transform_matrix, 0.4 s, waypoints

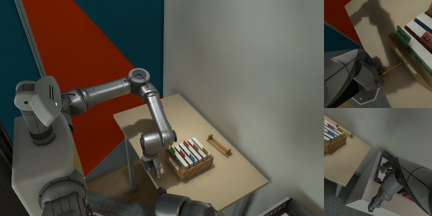R 442 -360 194, 0 0 -100, 100 0 0, 104, tips 9 -10 133, 25 112 135, 7 113 135, -11 113 131. L 438 -13 32, 12 -47 -88, 11 -87 48, 15, tips 15 -29 134, 16 -73 136, 7 -47 74, -11 -43 69. Base. Camera 176 -664 995, 31 71 -63, 92 -39 1
right matrix: 0.000 1.000 -0.002 0.442 1.000 0.000 0.001 -0.360 0.001 -0.002 -1.000 0.194; gripper: 0.104; thumb: 0.009 -0.010 0.133; index: 0.025 0.112 0.135; middle: 0.007 0.113 0.135; ring: -0.011 0.113 0.131
left matrix: 0.986 0.115 0.118 0.438 0.157 -0.871 -0.466 -0.013 0.050 0.478 -0.877 0.032; gripper: 0.015; thumb: 0.015 -0.029 0.134; index: 0.016 -0.073 0.136; middle: 0.007 -0.047 0.074; ring: -0.011 -0.043 0.069
base: 0.000 0.000 0.000

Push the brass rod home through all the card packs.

right matrix: 0.000 1.000 -0.002 0.442 1.000 0.000 0.002 -0.360 0.002 -0.002 -1.000 0.194
left matrix: 0.990 0.124 0.069 0.431 0.142 -0.868 -0.475 -0.034 0.001 0.480 -0.877 0.040; middle: 0.006 -0.047 0.076; ring: -0.011 -0.043 0.071
